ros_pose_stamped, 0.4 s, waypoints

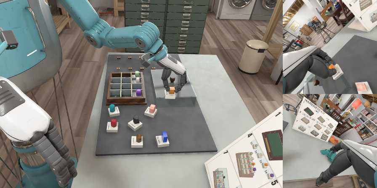R 485 -190 294, 0 0 -100, 100 0 0, 96, tips 15 -12 123, 21 106 124, 4 106 125. L 497 326 113, 0 0 -100, -87 -50 0, 14, tips 15 -32 124, 21 -61 125, 4 -61 125. Base. Camera 721 -289 584, -40 68 -62, 85 52 2
right_pose: {position: {x: 0.4847, y: -0.1902, z: 0.2944}, orientation: {x: -0.707, y: -0.707, z: 0.000, w: 0.001}}
right_gripper: {position: 0.0960}
right_thumb: {thumb_x: 0.0150, thumb_y: -0.0120, thumb_z: 0.1231}
right_index: {index_x: 0.0212, index_y: 0.1056, index_z: 0.1243}
right_middle: {middle_x: 0.0040, middle_y: 0.1063, middle_z: 0.1253}
left_pose: {position: {x: 0.4974, y: 0.3257, z: 0.1127}, orientation: {x: -0.866, y: 0.500, z: -0.001, w: 0.001}}
left_gripper: {position: 0.0140}
left_thumb: {thumb_x: 0.0154, thumb_y: -0.0321, thumb_z: 0.1242}
left_index: {index_x: 0.0213, index_y: -0.0609, index_z: 0.1251}
left_middle: {middle_x: 0.0037, middle_y: -0.0612, middle_z: 0.1254}
base: {forward: 0.0000, left: 0.0000, turn_left: 0.000}

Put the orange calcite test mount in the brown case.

right_pose: {position: {x: 0.4841, y: -0.1900, z: 0.2945}, orientation: {x: -0.707, y: -0.707, z: 0.000, w: 0.000}}
left_pose: {position: {x: 0.3444, y: 0.3431, z: 0.1078}, orientation: {x: -0.880, y: 0.476, z: 0.000, w: -0.005}}
left_gripper: {position: 0.0006}
left_thumb: {thumb_x: 0.0162, thumb_y: -0.0419, thumb_z: 0.1215}
left_index: {index_x: 0.0203, index_y: -0.0551, index_z: 0.1234}
left_middle: {middle_x: 0.0039, middle_y: -0.0576, middle_z: 0.1241}
